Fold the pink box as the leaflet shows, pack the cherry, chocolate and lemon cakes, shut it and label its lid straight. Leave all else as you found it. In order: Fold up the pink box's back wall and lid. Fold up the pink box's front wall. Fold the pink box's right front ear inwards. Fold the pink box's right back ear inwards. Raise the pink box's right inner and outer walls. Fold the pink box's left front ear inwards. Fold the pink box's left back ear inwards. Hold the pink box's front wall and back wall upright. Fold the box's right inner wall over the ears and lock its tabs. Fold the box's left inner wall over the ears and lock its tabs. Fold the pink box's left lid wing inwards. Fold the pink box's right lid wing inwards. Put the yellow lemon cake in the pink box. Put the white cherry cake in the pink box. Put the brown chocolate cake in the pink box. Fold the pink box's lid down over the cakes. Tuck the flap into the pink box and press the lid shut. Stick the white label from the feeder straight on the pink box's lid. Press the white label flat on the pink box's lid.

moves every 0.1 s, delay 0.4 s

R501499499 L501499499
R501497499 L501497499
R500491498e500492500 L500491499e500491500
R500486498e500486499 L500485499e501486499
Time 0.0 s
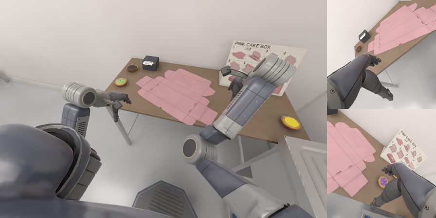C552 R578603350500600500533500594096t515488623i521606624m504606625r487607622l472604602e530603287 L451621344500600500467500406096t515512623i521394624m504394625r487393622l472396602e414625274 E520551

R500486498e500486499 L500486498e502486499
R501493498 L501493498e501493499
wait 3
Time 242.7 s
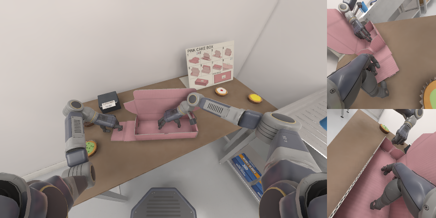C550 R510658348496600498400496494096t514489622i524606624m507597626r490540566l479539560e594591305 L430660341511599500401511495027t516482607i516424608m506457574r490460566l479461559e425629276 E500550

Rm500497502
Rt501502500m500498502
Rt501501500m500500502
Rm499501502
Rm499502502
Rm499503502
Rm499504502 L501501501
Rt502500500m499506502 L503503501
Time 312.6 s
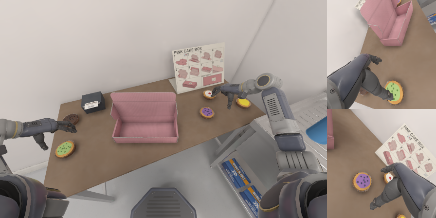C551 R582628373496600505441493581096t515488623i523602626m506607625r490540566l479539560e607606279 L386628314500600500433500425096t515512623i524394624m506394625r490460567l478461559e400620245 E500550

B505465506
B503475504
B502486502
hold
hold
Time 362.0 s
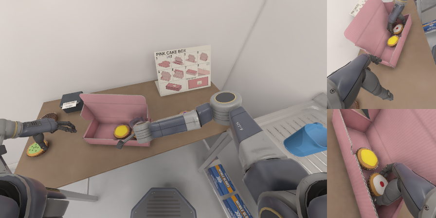C551 R466654337506599514442492581069t515503624i523588625m506587625r490543557l478542551e554582320 L386628314500600500434500425096t515512623i524394624m506394625r490460567l478461559e400620245 E500550

Rt500508501i500495501m500497500
Rt500503500i500498500m500499500
Rt500499500i500501500m500501500
Rt500498500i500502500m500502500
Rt500497500i500503500m500503500
Rt500496500i500504500m500504500
Rt500490500i500512500m500513500r500500503l500499503
Rt500490499i500511500m501517500r500499504
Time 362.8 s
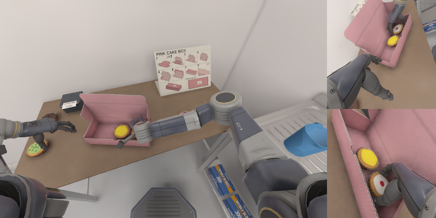C551 R466654337505599514442492581074t515501624i523590625m506589625r490542557l479541552e555582320 L386628314500600500433500425096t515512623i524394624m506394625r490460567l478461559e400620245 E500550

Rm501516499
Rt500499500i500503500m500506500l500500502
Ri500501500m500501500r500500502
Rl500500502
Ri500499500m500498500r500500502
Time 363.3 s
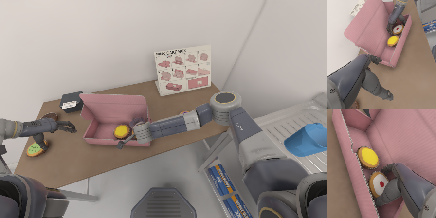C551 R467655336506599513442493581096t515490623i523603625m506604625r490541561l478540555e555582319 L386628314500600500433500425096t515512623i524394624m506394625r490460567l478461559e400620245 E500550

Rm500497500r500500502l500500502
hold
Rr500500502
R501498499l501500501
R501491499r500499501
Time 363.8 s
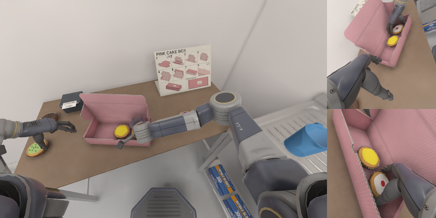C551 R467655336507599512442494581096t515490624i523604625m506607625r490541563l478540557e554582320 L386628314500600500433500425096t515512623i524394624m506394625r490460567l478461559e400620245 E500550

R501483499r500499501e501490502
R499476497l500499501e499485503
R498471495e498484503
R498469494e499484503
R498470495e498485502
R499482496e498491501
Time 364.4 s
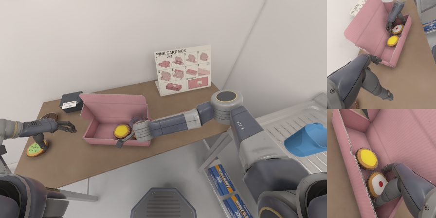C551 R467651336506599513442494581096t515490624i523604625m506605625r490540566l479540559e555580320 L386628314500600500433500425096t515512623i524394624m506394625r490460567l478461559e400620245 E500550

hold
hold
R501499499
hold
hold
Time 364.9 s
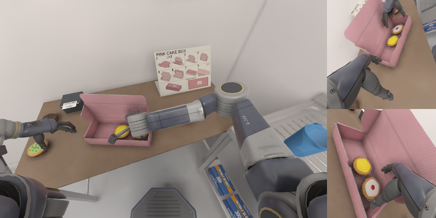C551 R465637334507599513442494581096t515490624i523604625m506605625r490540566l479539560e555573321 L386629314500600500434500425096t515512623i524394624m506394625r490460567l478461559e400620245 E500550

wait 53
R500480488500498500500t501498499i500502499m500502500
R500459476499497501500e501478502
R500452473499497501500i500502500
R500453474499497500500t500499500
R500451479498497500500e497474499
R500449485498497500500
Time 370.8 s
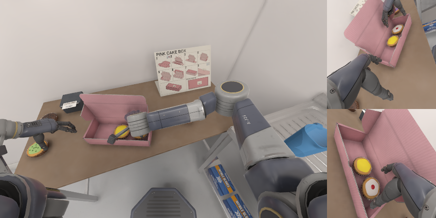C551 R465634332506599512441494580096t515490624i523604624m506605625r490540566l479539560e555571321 L386629314500600500434500425096t515512623i524394624m506394625r490460567l478461559e400620245 E500550

R501447494499496500500
R503448500499496500500e506478497
R511452503498497500500e514481497
R521462504498496501500e524487496
R535486504498496501500e539502496
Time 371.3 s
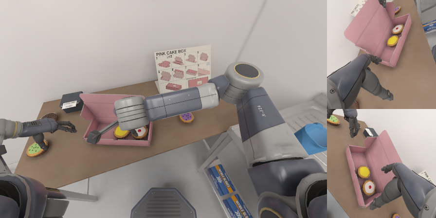C551 R465606320504599510436495577096t515488623i523606624m506607625r490540566l479539560e554557322 L386628314500600500433500425096t515512623i524394624m506394625r490460567l478461559e400620245 E500550

R546510502498496500500e550515494
R550522502498497500500e555523490
R549523501499497500500e554526485
R548524501499497500500e555526478
R548524501499497500500e553527471 Le499501502
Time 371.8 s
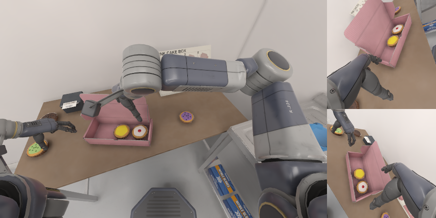C551 R474585322503600508430496572096t515488623i523606624m506607625r490540566l479539560e566549320 L386628314500600500434500425096t515512623i524394624m506394625r490460567l478461559e400620245 E500550

R548523501498497500500e551528465
R549523501498497500500e548528458
R549524501499497500500e544528452
R549523501499497500500e539525447
R549523501498497500500
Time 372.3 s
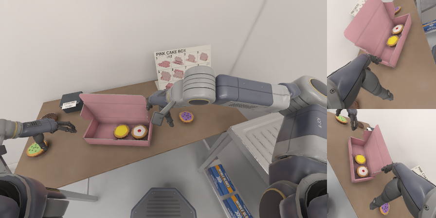C551 R500598323502600506426498567096t515488623i523606624m506607625r490540566l479539560e596563309 L386628314500600500434500425096t515512623i524394624m506394625r490460567l478461559e400620245 E500550

R548523501498497500500
R548524501499497500500
R549524501499496500500e512516448
R549523502499496500500e507512454
R545521502499497500500e502511463
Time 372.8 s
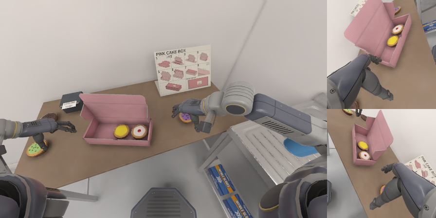C551 R527611324501600503422499563096t515488623i523606624m506607625r490540566l479539560e619578281 L386628314500600500434500425096t515512623i524394624m506394625r490460567l478461559e400620245 E500550

R527513500
R509504499
hold
hold
hold
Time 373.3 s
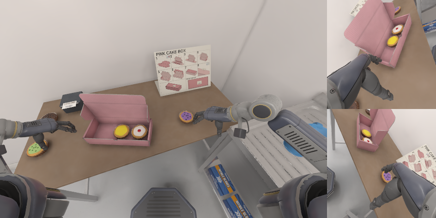C551 R553624326500600500419499558096t515488623i523606624m506607625r490540566l479539560e625588254 L386628314500600500434500425096t515512623i524394624m506394625r490460567l478461559e400620246 E500550

hold
hold
hold
B500502500
B498508499
B495519498
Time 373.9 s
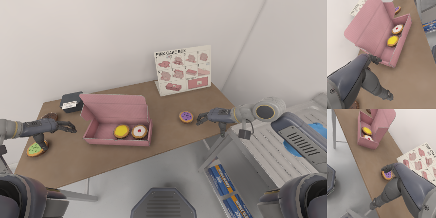C551 R555626326500600500418500558096t515488623i523606624m506607625r490540566l479539560e625589253 L386628314500600500434500425096t515512623i524394624m506394625r490460567l478461559e400620246 E500550

B493531497
B490542497
B488551496
B487557495
B487559495
B486559495
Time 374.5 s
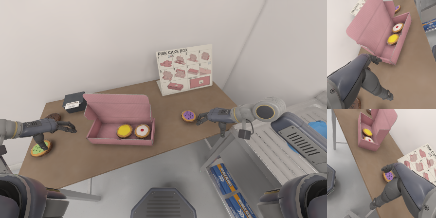C551 R554626325499600500418500558096t515488623i523606624m506607625r490540566l479539560e623589252 L385628314499600500433499425096t515512623i524394624m506394625r490460567l478461559e398620245 E500550

B487556495
B488550495
B490542496
B493533497
B495521498
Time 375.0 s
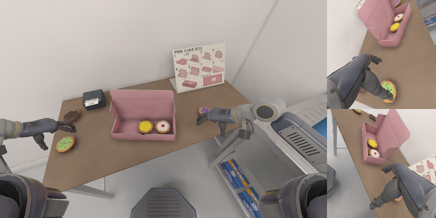C551 R555626326500600500418500558096t515488623i523606624m506607625r490540566l479539560e625589253 L386628314500600500434500425096t515512623i524394624m506394625r490460567l478461559e400620246 E500550

B498508499
hold
hold
hold
hold
